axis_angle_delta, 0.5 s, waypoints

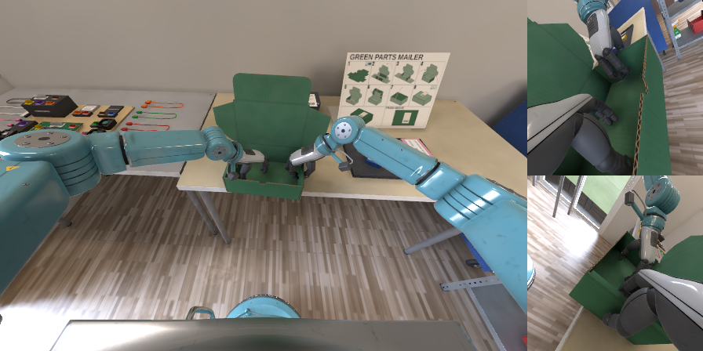R 533 -124 837, -1 -6 -100, 20 98 -6, 7, tips 16 34 123, 21 53 123, 5 59 122. L 554 32 817, 1 0 -100, -58 82 0, 68, tips 13 -4 124, 21 -86 125, 5 -88 125. Base. Head 0 52. Camera 156 -1 1319, 62 0 -79, 0 -100 0

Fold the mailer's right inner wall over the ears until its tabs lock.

right position: 0.0 0.5 0.0; rotation: 0.78 0.12 0.61 0.3; gripper: 1.4; thumb: 0.0 -0.2 0.2; index: 0.0 0.9 0.2; middle: -0.1 0.3 0.3
left position: -0.3 0.2 -1.3; rotation: -0.22 0.97 -0.13 0.3; gripper: 6.7; thumb: 0.2 -0.2 0.0; index: 0.0 -0.2 0.0; middle: 0.0 0.0 0.0
base: 0.0 0.0 0.0
